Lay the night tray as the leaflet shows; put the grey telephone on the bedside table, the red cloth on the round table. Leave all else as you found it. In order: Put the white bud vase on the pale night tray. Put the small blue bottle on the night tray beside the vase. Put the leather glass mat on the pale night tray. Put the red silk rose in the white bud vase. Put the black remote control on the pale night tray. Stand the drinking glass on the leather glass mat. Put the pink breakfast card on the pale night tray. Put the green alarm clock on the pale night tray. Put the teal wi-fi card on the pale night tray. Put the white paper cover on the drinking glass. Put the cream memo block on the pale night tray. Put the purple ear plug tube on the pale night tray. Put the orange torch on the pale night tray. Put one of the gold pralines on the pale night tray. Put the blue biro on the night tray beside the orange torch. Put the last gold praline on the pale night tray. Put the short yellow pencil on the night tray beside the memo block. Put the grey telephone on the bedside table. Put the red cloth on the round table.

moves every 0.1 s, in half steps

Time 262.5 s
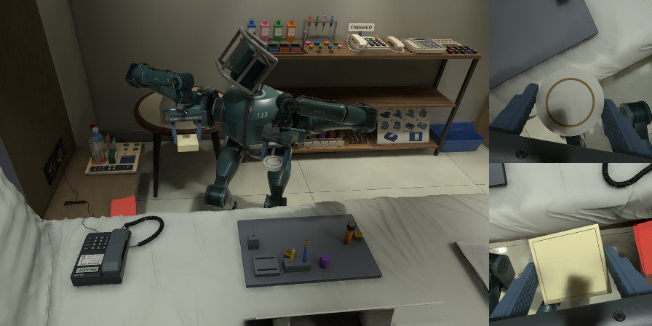C536 R453679529505597475402500479074e398643594 L531684508486597478416500555073e610650532

B500499491
B500499489
B500498487
B500498486
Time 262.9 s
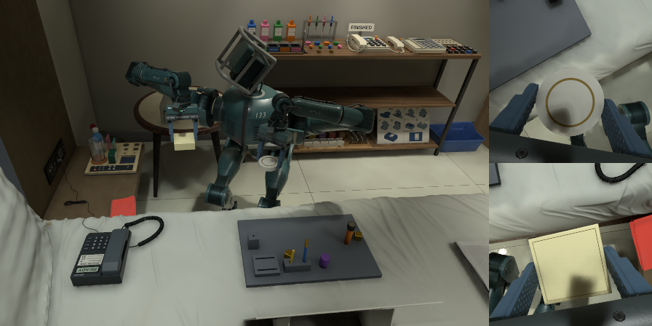C536 R450679532504597475402500483074e397643598 L526684507485597479418500557073e607650529

B500498485
B500498483
B500498483
B500498483
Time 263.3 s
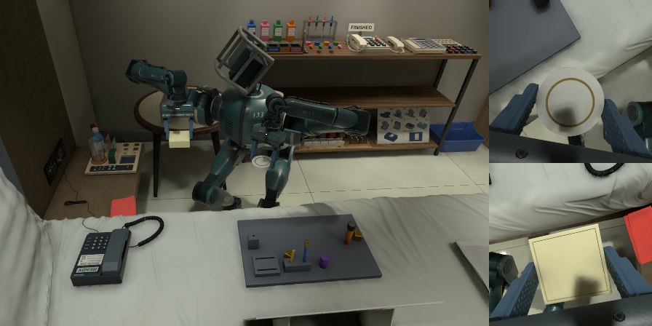C536 R445679535503597474401500487074e395643604 L520684507484597479421500561073e602650525

B500498484
B500498485
B500499486
B500499488
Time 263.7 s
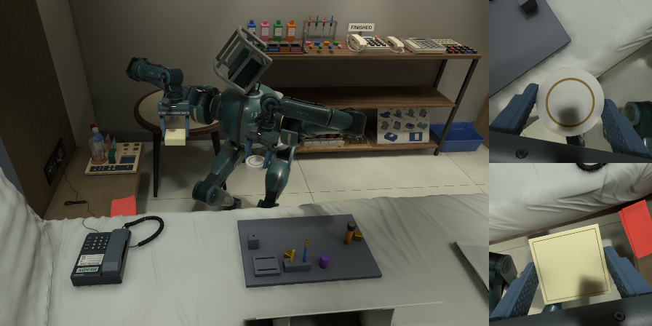C536 R441679539502597474400500492074e395643610 L515684507483597480424500565073e597650521

B500499490
B500499493
B500500496
B500500498
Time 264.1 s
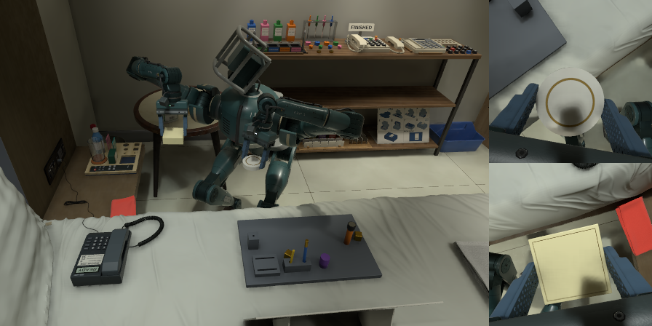C536 R439679540502597474400500494074e394643612 L513684507483597480425500566073e595650520

B500500498
B500499496
B500499494
B500499491
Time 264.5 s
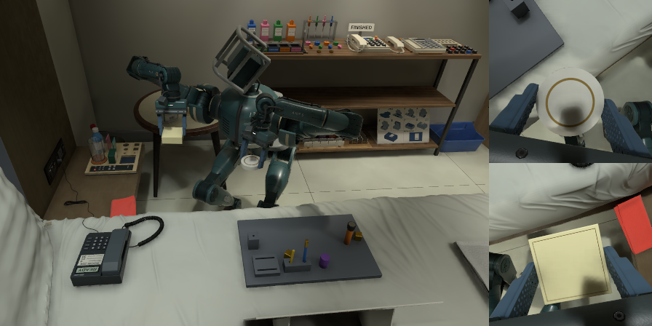C536 R438679541501597474400500495074e394643614 L511684508483597481426500567073e594650519

B499499489
B499498486
B500498485
B500498484
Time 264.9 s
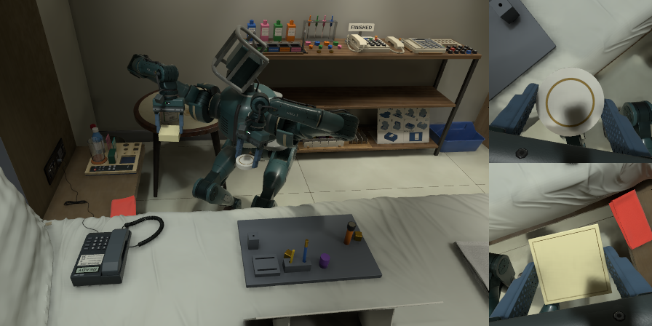C536 R435679545500597474400500499074e394643619 L507684508482597481428500570073e590650516

B500498484
B500498483
B500498483
B500499484
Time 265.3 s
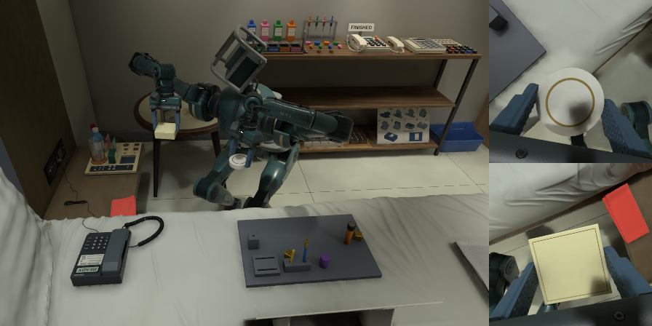C536 R430679550499597474400500504074e393643625 L500684509481597482432500574073e584650513

B500499485
B500499487
B500498489
B500499491
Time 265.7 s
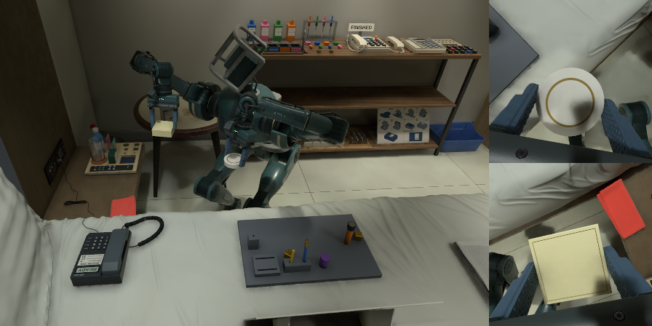C536 R428679553498597474400500508074e393643630 L496684510481597483435500576073e579650511

B500499494
B500500496
hold
B500500498
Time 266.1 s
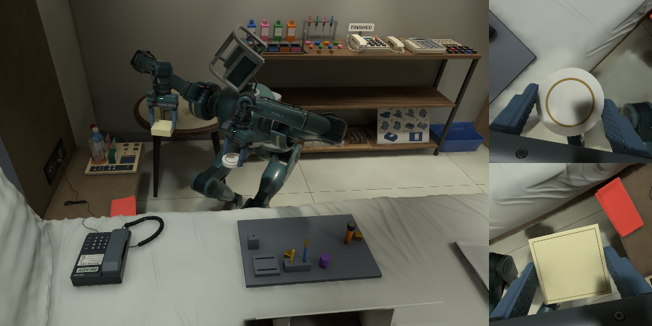C536 R427679554498597474400500509074e393643632 L495684510480597483436500577073e578650510

B500499496
B500499493
B500499490
B501499488
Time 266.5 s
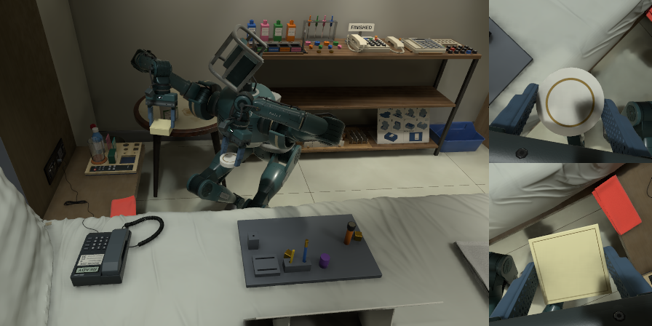C536 R425679556497597474401500511074e393643635 L492684511480597484438500578073e575650509

B501498486
B501498485
B500498484
B501498483
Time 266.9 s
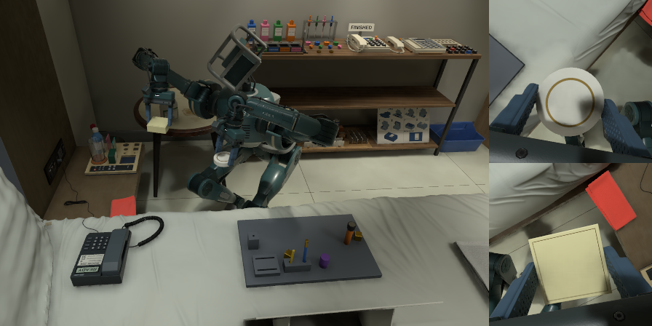C536 R422679560496597475401500516074e394643640 L486684512479597485441500581073e570650506

B501498483
B501499483
L500500500 B500499484
B500499485
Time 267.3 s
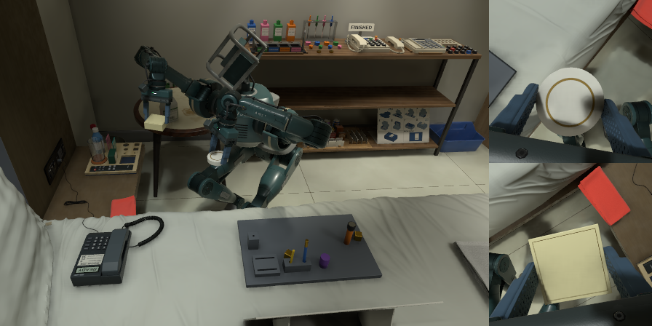C536 R418679565495597475402500521074e394643646 L481684514478597486446500584073e564650504

B501498487
B501498490
B500499492
B500500494
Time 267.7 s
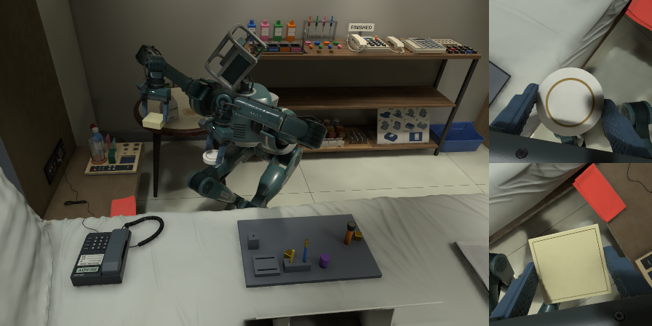C536 R416679568494597475403500523074e395643650 L477684515478597486448500585073e559650502

hold
B500500499
B500499498
B500499495
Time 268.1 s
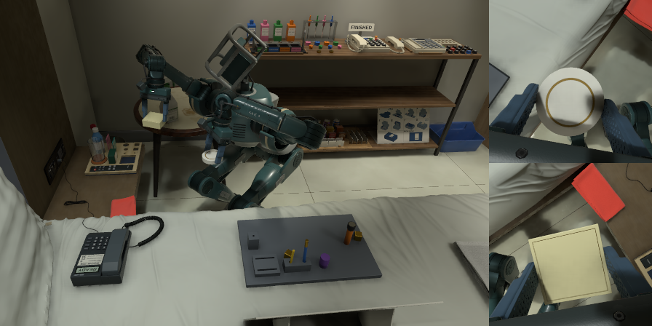C536 R416679569494597475403500524074e395643651 L476684515478597487449500586073e558650502

B501499492
B501499489
B501499487
B500499486
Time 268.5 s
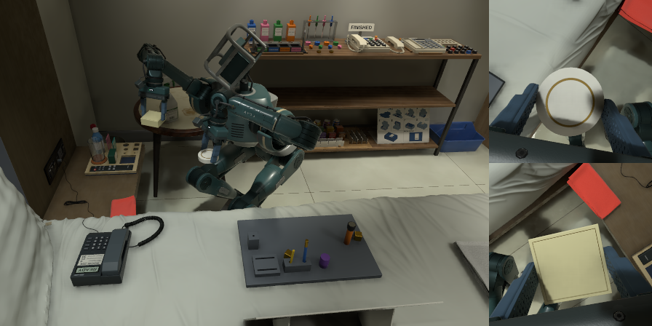C536 R414679572493597475404500528074e395643654 L472684516477597487452500587073e554650500

B500498485
B501498483
B501498483
B501498483
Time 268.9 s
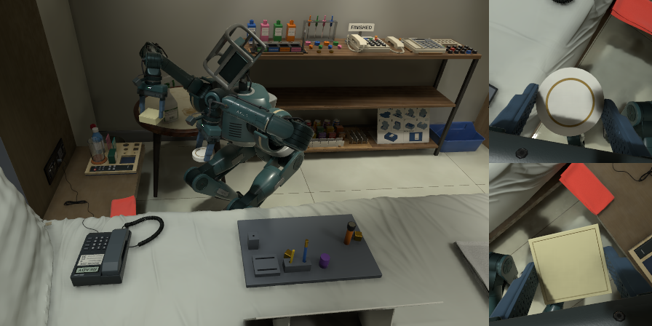C536 R411679577492597476405500532074e397643660 L467684519477597488456500590073e548650499

B500498484
B501499484
B501499486
B501499488
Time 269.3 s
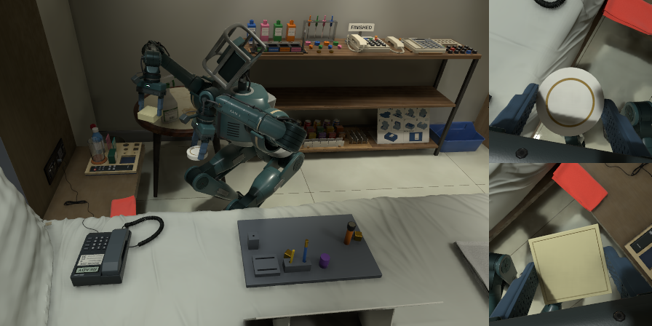C536 R409679582491597476407500536074e398643666 L462684521476597489460500592073e542650497

B500499490
B500499492
B500499495
hold
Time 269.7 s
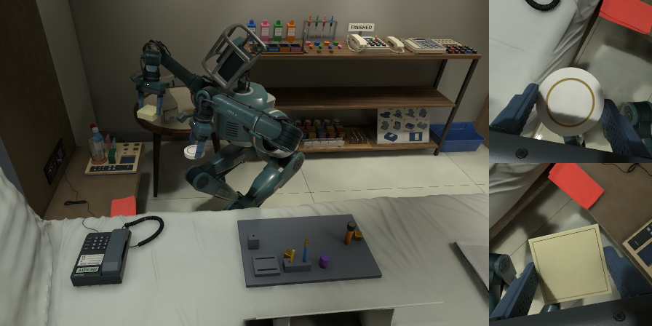C536 R408679584490597476408500538074e399643669 L459684522476597490462500592073e538650497

B500500498
B500500496
B500499494
B501499491
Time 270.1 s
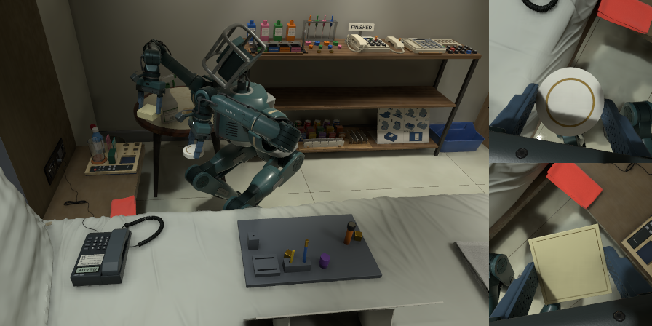C536 R407679585490597476408500539074e400643670 L458684523476597490463500593073e537650497

B501499489
B501499487
B500498485
B500498483
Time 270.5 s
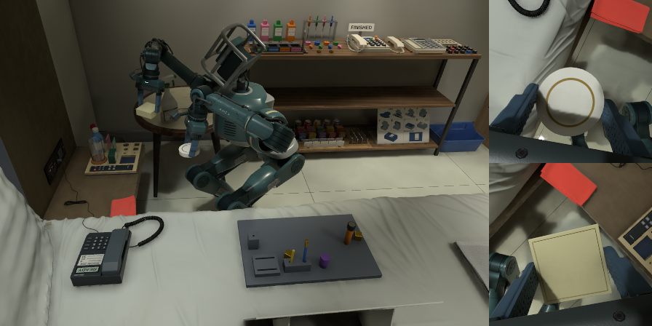C536 R405679589489597477410500543074e401643674 L454684525476597491466500594073e532650496

B501498483
B501498483
B501498484
B500498485
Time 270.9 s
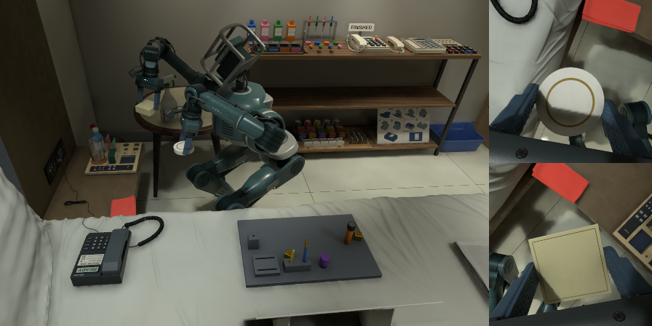C536 R403679595488597477412500548074e403643680 L448684528475597492472500596073e525650495

B501499486
B501499487
B501499490
B500499493
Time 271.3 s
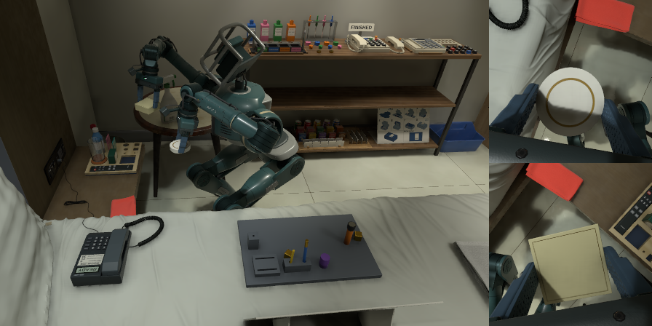C536 R402679599487597478414500551074e405643684 L445684531475597493475500597073e520650495

B500500495
hold
B500500498
B500499497
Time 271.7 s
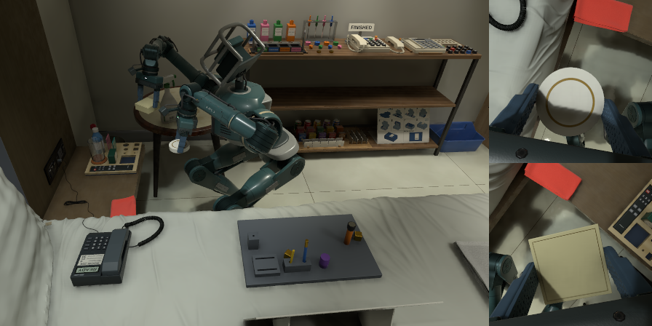C536 R402679600487597478414500551074e406643685 L444684531475597494476500597073e519650495

B500499494
B501499491
B501499488
B501499486
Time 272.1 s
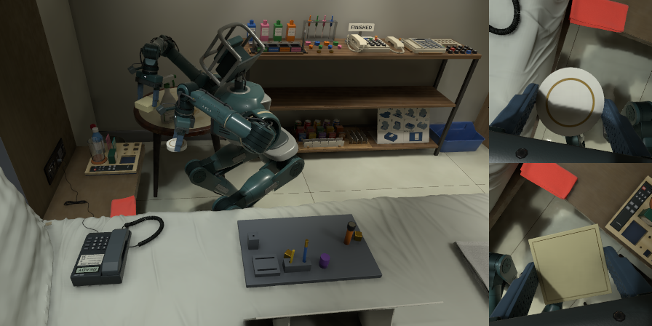C536 R401679603486597478416500554074e407643688 L441684533475597494479500598073e515650495

B501499485
B502499484
B502499484
B501499483
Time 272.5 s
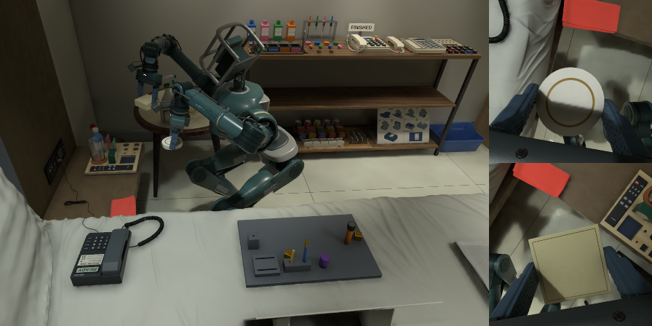C536 R399679608485597479418500558074e410643692 L436684537475597495483500599073e508650494

B501499483
B501499484
B502499485
B501499487
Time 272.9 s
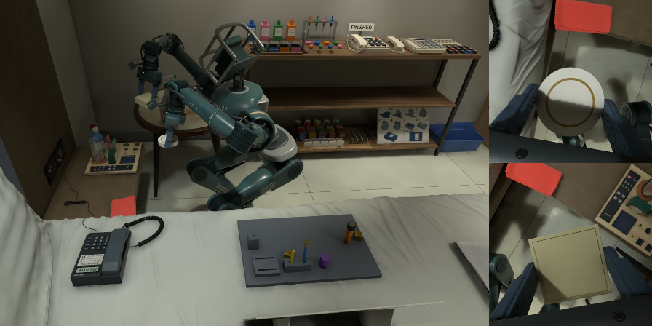C536 R399679613484597480421500561074e413643697 L432684540474597497488500599073e502650495

B501499489
B501499491
B501499493
B500500496
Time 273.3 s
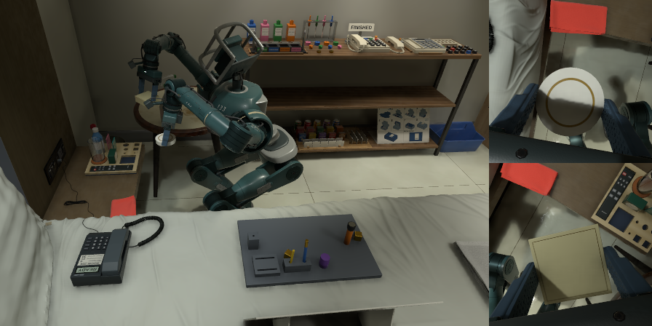C536 R398679616484597480423500564074e414643700 L429684542474597497490500600073e498650495

hold
B500500498
B501499496
B501499493
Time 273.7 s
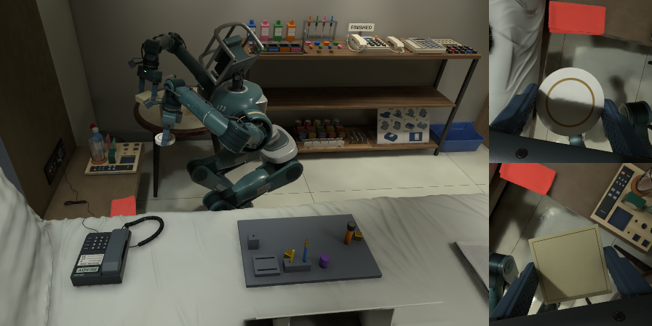C536 R398679617483597480423500564074e415643700 L428684543474597498491500600073e497650495

B501499490
B501499488
B501499486
B501499485
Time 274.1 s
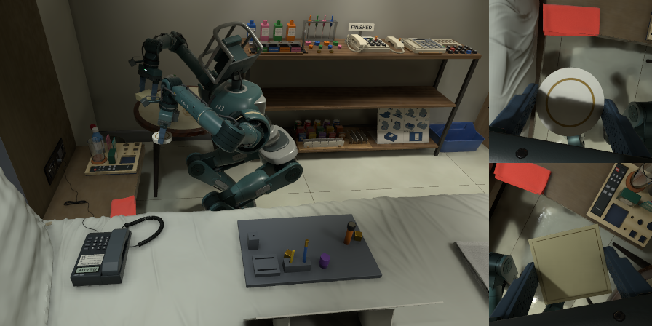C536 R397679621483597481426500567074e417643704 L425684546474597499495500600073e492650495

B501499484
B501499483
B502499483
B502499483
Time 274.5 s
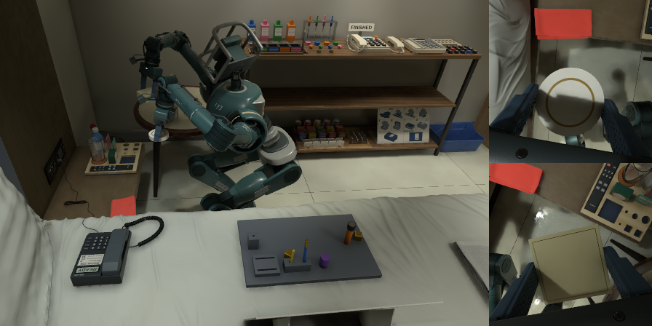C536 R397679627482597482429500571074e421643708 L421684550474597500500500600073e485650496

B501499484
B501499485
B501499487
B501499490
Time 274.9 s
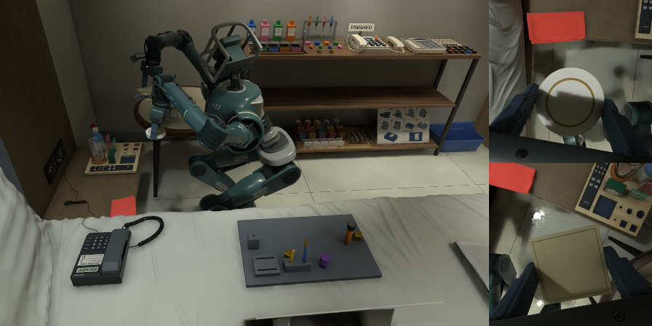C536 R397679632481597483432500574074e424643712 L417684554474597501504500600073e479650497

B501499492
B501499494
hold
B500500499
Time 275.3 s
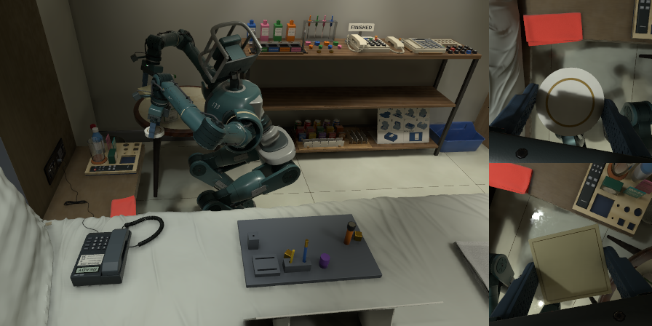C536 R396679633481597483433500575074e426643713 L416684555474597501506500600073e476650498

B500500497
B500500494
B500499492
B501499490
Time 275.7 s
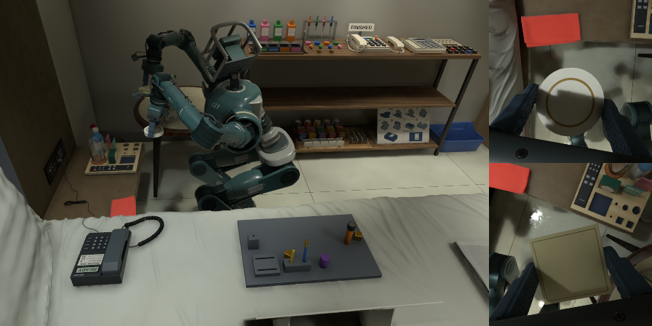C536 R397679635480597483435500576074e427643715 L415684557474597502508500600073e475650499

B501499488
B502499486
B501499484
B501499483
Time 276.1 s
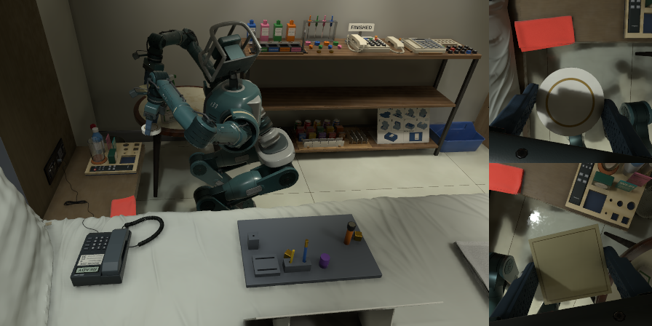C536 R397679640480597484438500579074e430643718 L412684561474597503512500599073e469650500

B501499483
B502499483
B502499484
B501498485
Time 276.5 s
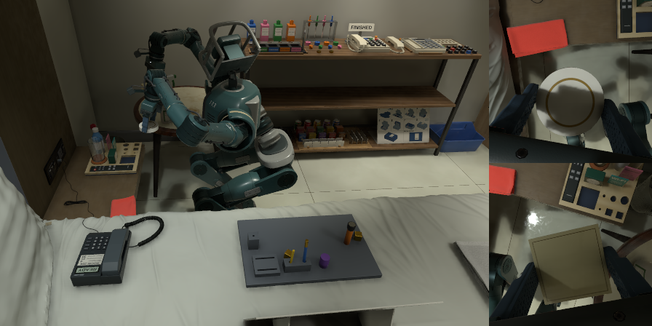C536 R397679646479597485442500582074e434643722 L408684566475597504517500599073e462650502

B501498486
B501499488
B501500491
B501500493
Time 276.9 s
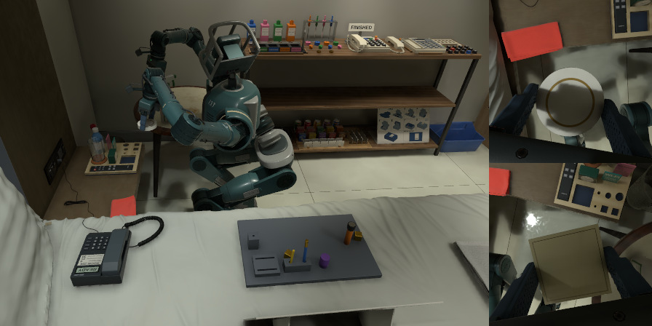C536 R398679649478597486445500583074e438643724 L406684569475597505520500598073e458650504

B500500496
B500500498
B500500498
B501499496
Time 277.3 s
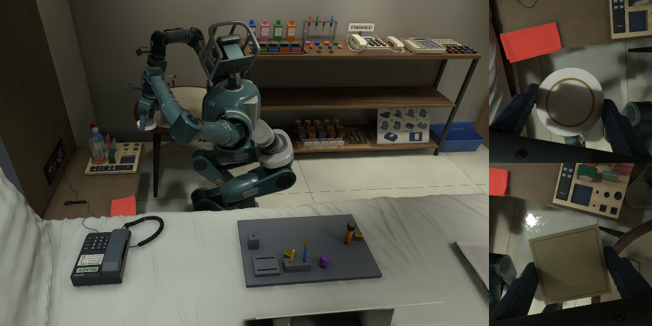C536 R398679650478597486446500584074e439643725 L405684570475597505521500598073e456650504

B501499493
B501500491
B501500489
B501500487
